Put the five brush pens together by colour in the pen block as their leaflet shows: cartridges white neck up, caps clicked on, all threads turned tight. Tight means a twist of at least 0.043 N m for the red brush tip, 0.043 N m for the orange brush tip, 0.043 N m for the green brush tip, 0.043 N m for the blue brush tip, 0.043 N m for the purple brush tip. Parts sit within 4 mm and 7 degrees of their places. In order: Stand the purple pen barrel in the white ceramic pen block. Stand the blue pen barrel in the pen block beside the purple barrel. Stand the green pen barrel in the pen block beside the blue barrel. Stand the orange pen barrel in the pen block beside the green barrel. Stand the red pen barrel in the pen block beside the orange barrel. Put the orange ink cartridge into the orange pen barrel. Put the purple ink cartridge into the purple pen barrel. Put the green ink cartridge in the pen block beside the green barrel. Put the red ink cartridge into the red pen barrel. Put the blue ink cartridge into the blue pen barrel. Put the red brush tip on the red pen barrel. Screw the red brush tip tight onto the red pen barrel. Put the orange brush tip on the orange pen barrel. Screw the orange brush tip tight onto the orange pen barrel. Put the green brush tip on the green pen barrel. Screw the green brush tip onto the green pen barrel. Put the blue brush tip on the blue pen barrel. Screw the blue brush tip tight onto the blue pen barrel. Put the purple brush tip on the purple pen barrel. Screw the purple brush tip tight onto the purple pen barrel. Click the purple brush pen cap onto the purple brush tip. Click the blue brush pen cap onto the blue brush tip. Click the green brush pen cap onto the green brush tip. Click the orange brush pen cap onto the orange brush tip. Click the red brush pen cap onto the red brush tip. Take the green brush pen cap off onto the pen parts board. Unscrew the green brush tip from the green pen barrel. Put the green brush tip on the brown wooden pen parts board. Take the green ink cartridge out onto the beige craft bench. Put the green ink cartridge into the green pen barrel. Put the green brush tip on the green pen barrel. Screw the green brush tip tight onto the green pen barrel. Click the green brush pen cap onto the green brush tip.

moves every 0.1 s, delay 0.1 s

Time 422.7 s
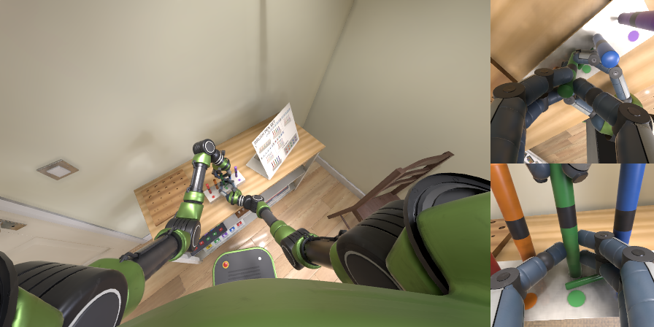C557 R470717359441510580581500559008t500487644i512512646m488512646e548655266 L470697360492600501598508484002t500508645i512492645m488486647e449648276

L501492499
L501491499
L500491499
L500491499
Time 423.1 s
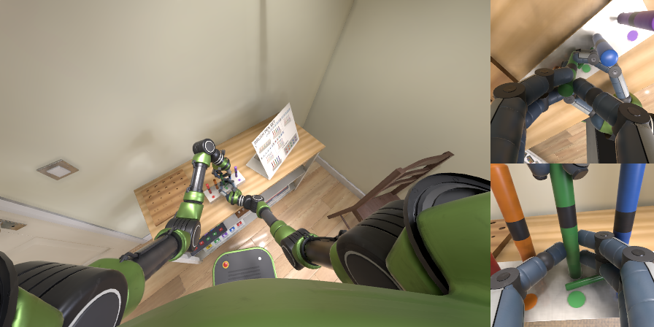C557 R470716359441510580581500559008t500487644i512512646m488512646e548655266 L470696360492600501598508484002t500508645i512492645m488486647e449648276

L500491499t500483491i500509495m500515493
hold
L500494499500501500500
Li500506497m500518492
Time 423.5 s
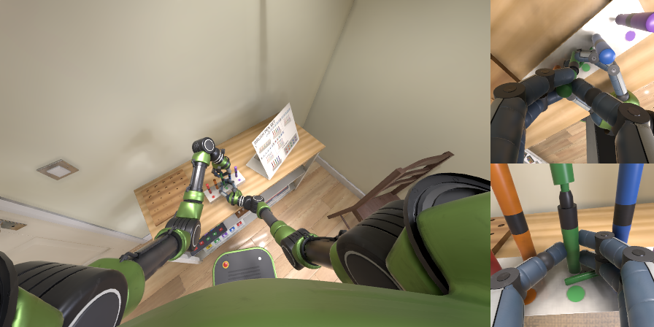C557 R470718359442511580581500559008t500487644i512512646m488512646e548655266 L470694360492600502598508484000t500506644i512494644m488485647e449648277

L500501498t500486493i500503499m500520492
hold
hold
hold
